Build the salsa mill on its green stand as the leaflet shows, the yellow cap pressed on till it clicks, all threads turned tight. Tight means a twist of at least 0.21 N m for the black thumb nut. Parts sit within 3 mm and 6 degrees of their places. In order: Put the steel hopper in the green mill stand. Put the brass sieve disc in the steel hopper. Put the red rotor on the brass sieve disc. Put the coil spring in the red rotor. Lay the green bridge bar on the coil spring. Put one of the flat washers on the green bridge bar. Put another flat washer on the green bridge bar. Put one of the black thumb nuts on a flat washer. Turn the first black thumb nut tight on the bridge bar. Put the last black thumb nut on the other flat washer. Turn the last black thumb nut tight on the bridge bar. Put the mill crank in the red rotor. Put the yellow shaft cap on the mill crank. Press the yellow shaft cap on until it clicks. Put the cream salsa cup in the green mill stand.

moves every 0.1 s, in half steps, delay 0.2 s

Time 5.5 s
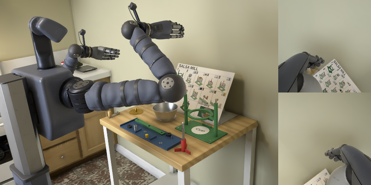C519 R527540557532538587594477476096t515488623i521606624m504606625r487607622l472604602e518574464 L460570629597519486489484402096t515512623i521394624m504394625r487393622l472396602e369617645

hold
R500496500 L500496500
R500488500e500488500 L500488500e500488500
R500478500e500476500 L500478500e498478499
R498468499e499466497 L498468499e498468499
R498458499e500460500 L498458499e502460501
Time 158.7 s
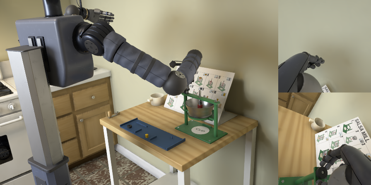C519 R550622592500600500458500591031t514524624i524570626m507570626r490541563l478539559e526580503 L457522653598519499502484401096t515512623i521394624m504394625r487393622l472396602e364568656

R497498501500458500500
R498498499500482500500r500500502
R501500498
hold
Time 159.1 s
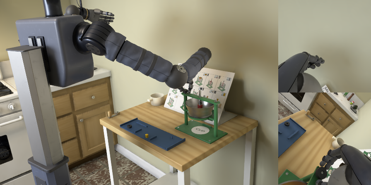C519 R549622593500600500430500571031t514524624i524570626m507570626r490541565l478539559e528578512 L457522653598519499502484401096t515512623i521394624m504394625r487393622l472396602e364568656

hold
hold
R500500500500506500500t501505500i500494500m500494500
R500500500500518500500t501512500i500488500m500487500
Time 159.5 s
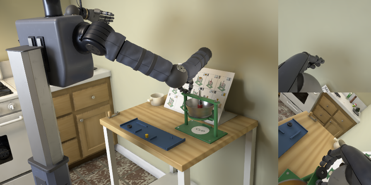C519 R550622593500600500430500571031t514524624i524570626m507570626r490541566l478539559e528578512 L457522653598519499502484401096t515512623i521394624m504394625r487393622l472396602e364568656

R499500497498548499500
R499500497498578499500t501504499i500498499m500499499r500500499
R499502497500590500500t503512496i498496497m499499497r500500497l501501498
R498502496502594501500t504519493i498493496m499495495
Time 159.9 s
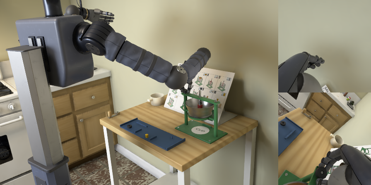C519 R550622593500600499450501587019t513528625i525563627m507561627r490541566l478539559e526580503 L457522653598519499502484401096t515512623i521394624m504394625r487393622l472396602e364568656

R497500498502594501500r500500497l501501497
R497498501500594500500t505519494i498487497m500491497r500500497
R496498502501594498500l500500498
R495498504501594498500r500500497l500500498
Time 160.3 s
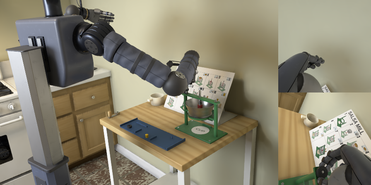C519 R550622592499600500518501598018t513531624i524565625m506563624r490541563l479540557e523581492 L457522653598519499502484401096t515512623i521394624m504394625r487393622l472396602e364568656

R496498502500596500500i498488496l500500498
R496500502500596500500r499500497l500501498
R497500505498596499500
R497498505498592499500r500501497l500501498
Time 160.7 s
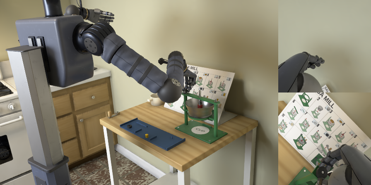C519 R549622592499600501578500563018t513530624i524564626m506562625r491541560l479540554e517591499 L457522653598519499502484401096t515512623i521394624m504394625r487393622l472396602e364568656

R497498505498576499500
R497498505498556499500
R497498505498532499500t507520494r500501499l500501499
hold
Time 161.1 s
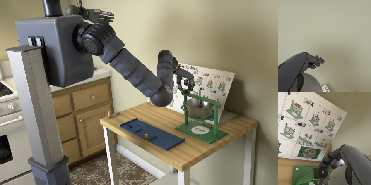C519 R549622592500600500600500502018t513530624i524564626m506562625r490541557l478541552e511598514 L457522653598519499502484401096t515512623i521394624m504394625r487393622l472396602e364568656

hold
hold
R500498504500494500500t505515496i499491498m500494498
R500498504500482500500t502505499i500497499m500498499
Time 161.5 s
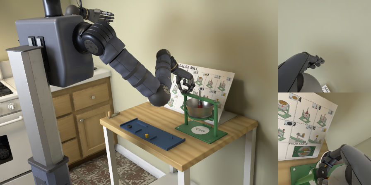C519 R549622592500600500600500497018t513530624i524564626m506562625r490542556l478542551e510598516 L457522652598519499502484401096t515512623i521394624m504394625r487393622l472396602e364568656

R500498504500452500500t500499500i500501500m500501500
R500500504500420500500t500498500i500502500m500502500
R500500504499406502500t500497500i500503500m500504500
R499500502499404502500t500496500i500504500m500504500
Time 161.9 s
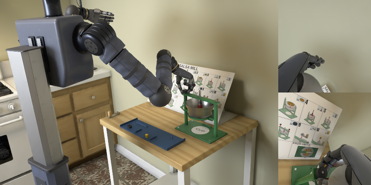C519 R549622592500600500597500522021t513528624i524565626m506563625r490542556l478542551e513595507 L457522653598519499502484401096t515512623i521394624m504394625r487393622l472396602e364568656

R500500500502404501500t501496500m500506500r500499502l500498503
R502500501502404501500m500505500r500498506l500499503
R503498499502406501500t501499500m500503500r500500505l500499504
R503498499502410501500t501500500r500499503
